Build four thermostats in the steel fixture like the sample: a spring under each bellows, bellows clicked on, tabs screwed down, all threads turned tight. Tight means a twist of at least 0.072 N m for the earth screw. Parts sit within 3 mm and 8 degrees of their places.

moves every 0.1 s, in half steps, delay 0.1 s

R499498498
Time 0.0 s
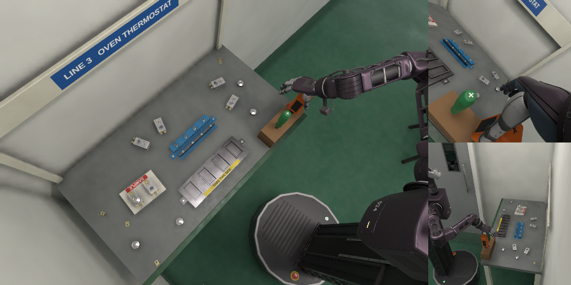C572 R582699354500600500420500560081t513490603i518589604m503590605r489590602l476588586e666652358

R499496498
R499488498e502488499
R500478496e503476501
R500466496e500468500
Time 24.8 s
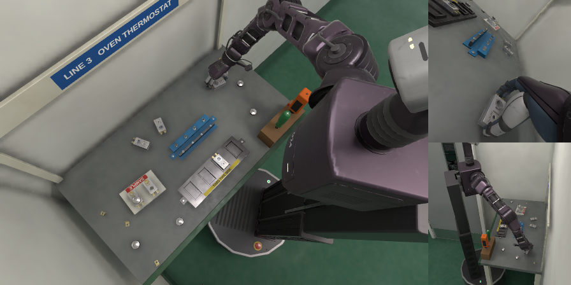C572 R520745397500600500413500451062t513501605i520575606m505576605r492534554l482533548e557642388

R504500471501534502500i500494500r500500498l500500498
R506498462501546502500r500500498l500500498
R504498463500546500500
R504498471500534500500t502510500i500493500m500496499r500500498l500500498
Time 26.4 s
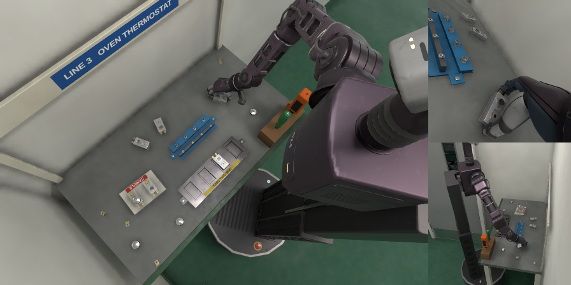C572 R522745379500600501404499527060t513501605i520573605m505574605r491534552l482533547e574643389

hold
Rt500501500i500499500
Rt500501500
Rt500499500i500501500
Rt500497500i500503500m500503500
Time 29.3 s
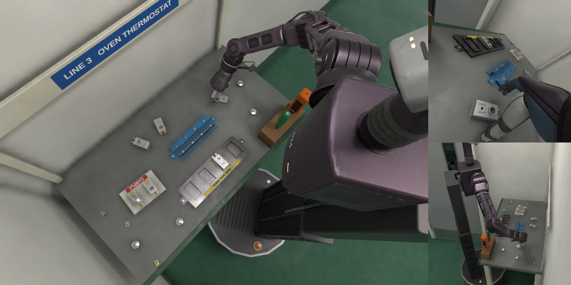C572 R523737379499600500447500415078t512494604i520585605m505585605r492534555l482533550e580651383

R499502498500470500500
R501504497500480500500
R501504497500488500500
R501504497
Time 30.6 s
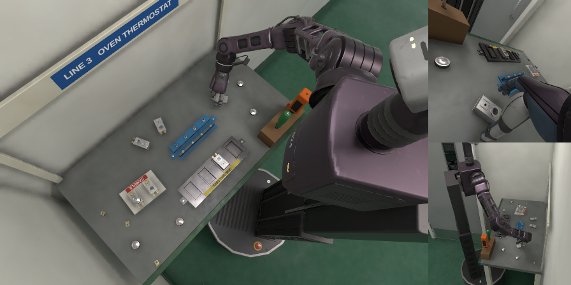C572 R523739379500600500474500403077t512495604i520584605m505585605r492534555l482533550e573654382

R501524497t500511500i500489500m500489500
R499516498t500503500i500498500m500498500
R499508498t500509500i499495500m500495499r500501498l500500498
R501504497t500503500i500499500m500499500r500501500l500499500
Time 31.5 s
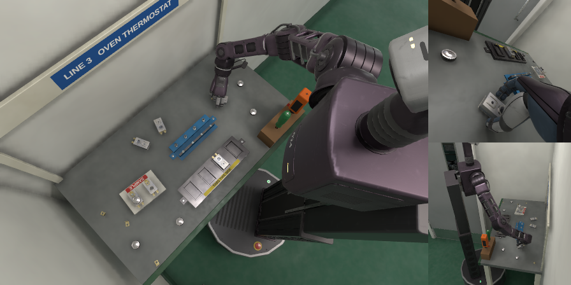C572 R523745378500600500480500402046t512511605i520570605m505569605r492534555l482533550e568658378

Re489484514
Re486480518
Re485482516
Re483482515
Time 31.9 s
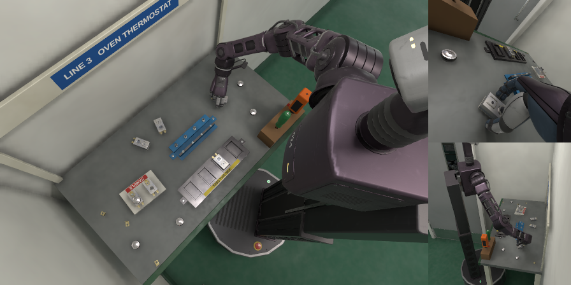C572 R524745379500600500480500402048t512509605i520570605m505569605r492534556l482533550e567655380

R499498498e482482513
Re481484511
hold
hold
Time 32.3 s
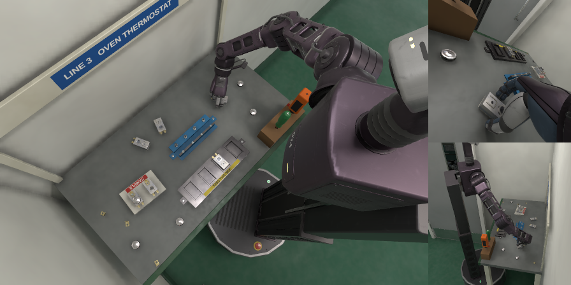C572 R523745378500600500480500402048t512509605i520570605m505569605r492534556l482533550e564652383

hold
R501498497t500505500i500495500m500495500
R503496496498500501500
R506480488498502501500t500505500i500495500m500495500
R509462472500508500500t500504500i500495500m500495500
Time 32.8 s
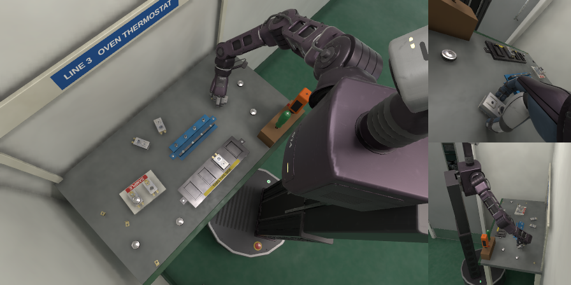C572 R524745378500600500480500402041t512512605i520566605m505566605r492534556l482533550e564651384

R515454438502518499500t500504500i500495500m500495500e542448538
R523458403500528500500t500504500i500495500m500495500e545446534
R528464381500534500500t500504500i500495500m500495500
R529474380500536500500t500504500i500495500m500495500
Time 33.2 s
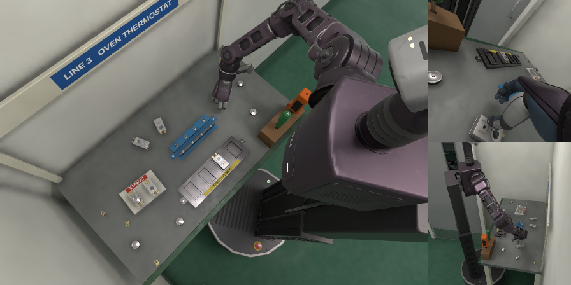C572 R526738370500600500472500404032t513516605i520561605m505561605r492534556l482533550e571642390

R521482404498528501500t500505500i500494500m500495500
R512488437498518501500t500505500i500494500m500495500
R506494457497514499500t500505500i500494500m500495500
R505496460497512499500t500505500i500494500m500495500
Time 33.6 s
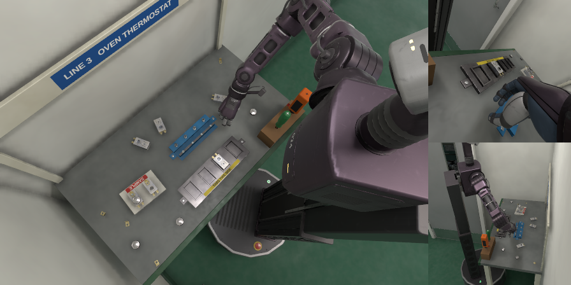C572 R531734349500600501452500413020t513522605i520554606m505554605r492534556l482533550e574638392

R509496458499510498500t500505500i500494500m500495500e495502498
R510492455500510500500t500505500i500494500m500495500e514512493
R510494451500512500500t500505500i500494500m500495500e539528484
R515500433500518500500t500505500i500495500m500495500e559548470
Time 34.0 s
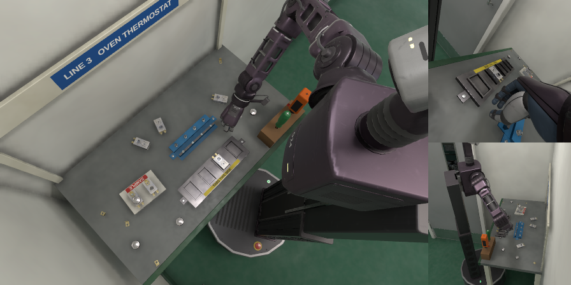C572 R532733342500600500446500416009t513527605i520548606m505549605r492534556l482533550e574638391

R518504421500524500500t500506500m500495500
R516512431501524502500t500506500
R510518451503518501500t500503499i499498499m500498499
R505522473t500508497i499496498m500496498r500500499l500500499
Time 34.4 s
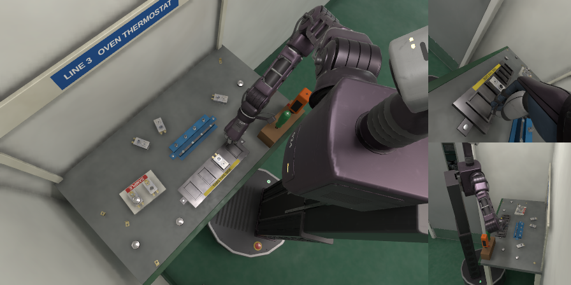C572 R535733327500600499434499425000t513533605i520543606m505543606r492534556l482533550e586649383

R500520487500504500500t501508497r500500497l500500498
R498514496t501506498i500499499m500498499
R499508498l501500498
R499504498r500500498l500500498
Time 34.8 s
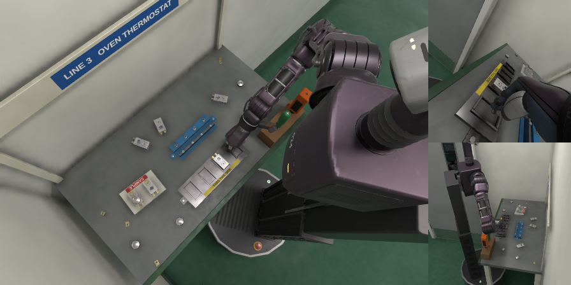C572 R536737324500600500431500428000t512534605i520539605m506541605r492534553l482533548e589654379

Rr500501498l500501498
hold
R499502498m499498499
hold
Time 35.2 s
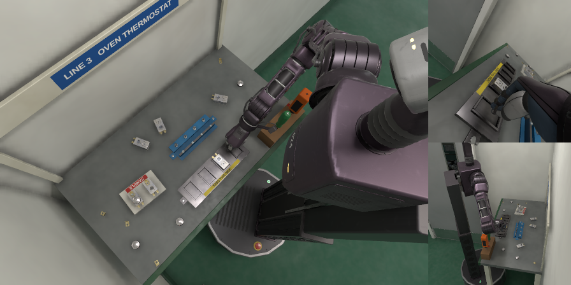C572 R536738324500600500431500428000t512534605i520539605m506542605r492535551l482534546e589654379

R499500498t500505498
Ri500501500
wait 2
R496480515500496500500t501503499i501502501m500499500
R491462533500490500500t500494501i502511503m501509502r500500501l500500501
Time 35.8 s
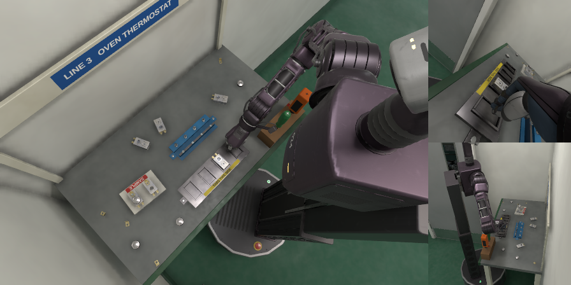C572 R536738324500600500431500428000t512534604i519540605m505541605r492535551l482534546e589655379

R485464553500482500500t500481501i503522502m501520501r500500502
R482478566500478500500t500475500i501525501m500523500
R480486574500478500500i500520498m500520499r500500502l500500501e435434546
R482492564500482500500t501490499i498512498l500500501e447446532
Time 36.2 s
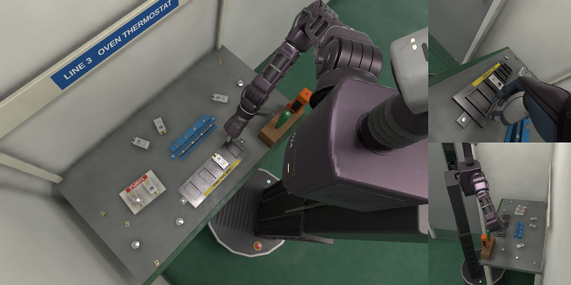C572 R534732333500600500439499421026t512519605i522558607m506558606r492535553l482534547e581644388

R487496553502484499500r500500502l500500501e457462521
R490498545502486499500l500500501e478478510
R488500541500486500500
R489498538499486498500r500499501
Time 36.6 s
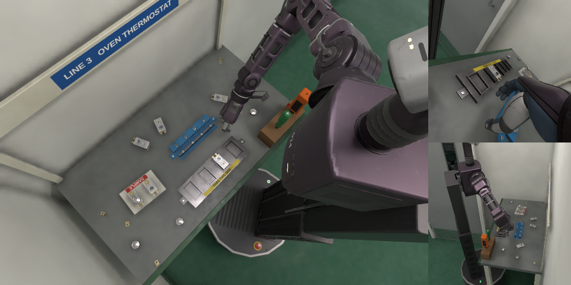C572 R531731346500600500449500414047t513509604i520569605m506569605r492535555l481534548e573635393

R485500553499482498500
R478504585500474500500l501499502
R474508603498468501500
R473514601500468500500l501499501
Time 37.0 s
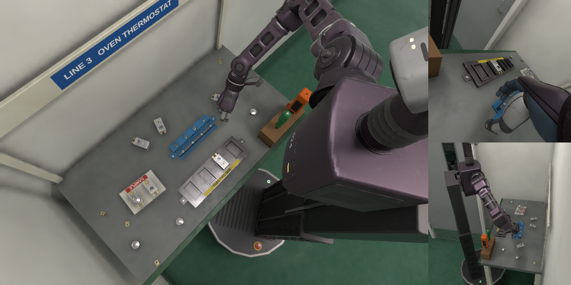C572 R528731358500600500460500408048t513509604i520569605m506569605r492534556l482534549e574636393

R478518584501474502500
R485522558503482501500
R493522532502488499500
R496518515
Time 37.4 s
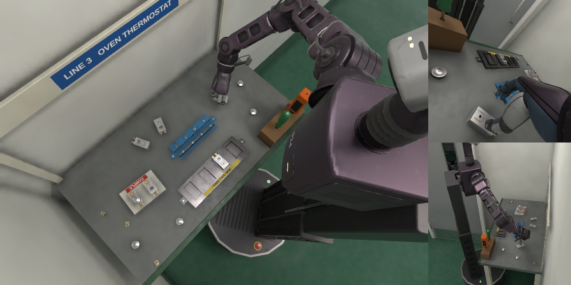C572 R524735376499600499477499403048t513509604i520569605m506569605r492534556l482533550e569641390

R498512505
R498508501
R500506500
hold
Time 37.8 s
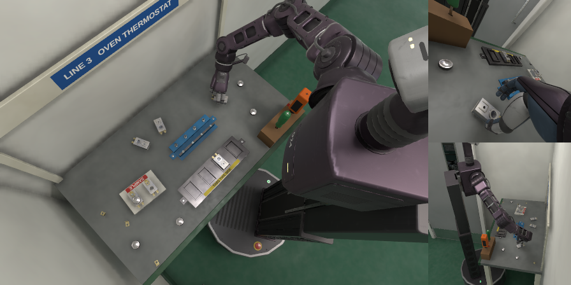C572 R523738378500600499480499402048t513509604i520569605m506569605r492534556l482533550e566644388

hold
hold
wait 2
R501516497
R500532496
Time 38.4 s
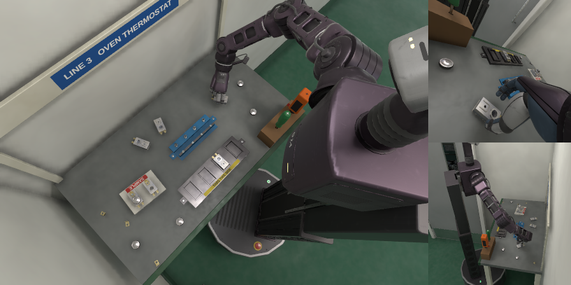C572 R523738379500600500480500402048t513509604i520569605m506569605r492534556l482533550e566645388

R500534496500498500500
R499524498
R499514498
R499508498
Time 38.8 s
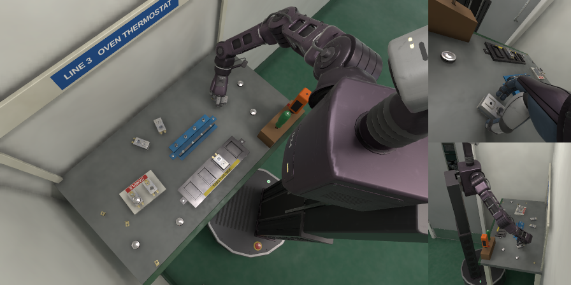C572 R523744378500600499481499402048t513509604i520569605m506569605r492534556l482533550e563650384

R501504497
hold
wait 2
Rt500505500i500495500m500495500
hold
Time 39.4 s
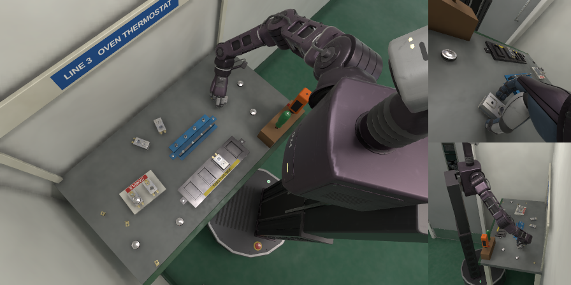C572 R523745378500600500481500402048t513509604i520569605m506569605r492534556l482533550e563651384

Rt500505500i500495500m500495500
Rt500504500i500495500m500495500
Rt500504500i500495500m500495500
Rt500504500i500495500m500495500
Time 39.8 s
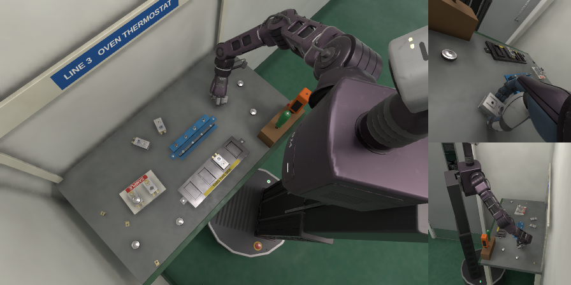C572 R523745378500600500481500402037t513515604i520564605m506563605r492534556l482533550e563651384

Rt500504500i500495500m500495500
Rt500504500i500495500m500495500
Rt500499500i500494500m500495500
Rt500505499i500498499m500498499
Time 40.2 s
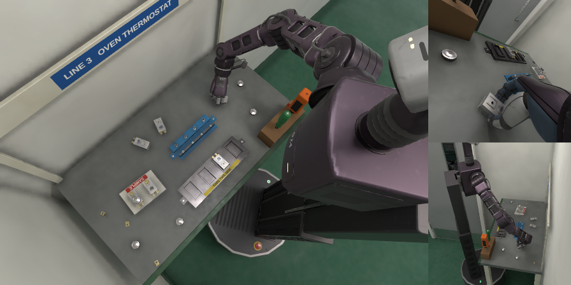C572 R523745378500600500481500402028t513518605i520558606m506558606r492534556l482533550e563651384

Rt501515496i499495498m499495497r500500498l500500498
Rt502524493i499492497m499492496
R500488491500502500500t502523493i499490497m499491496r500500497
R502470481500506500500i499489497m500490496l501500498
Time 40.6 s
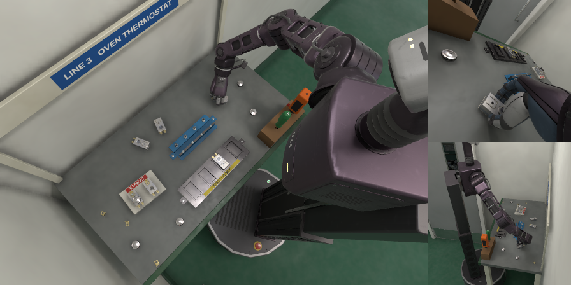C572 R523745378500600500481500402025t513519604i520557605m505557605r492534554l482533549e563651383

R510458455502512499500m500489496r500500498
R520454420500524500500r500500498l501500498
R527458390500532500500r500500498l500500498
R530468377500536500500e527462520
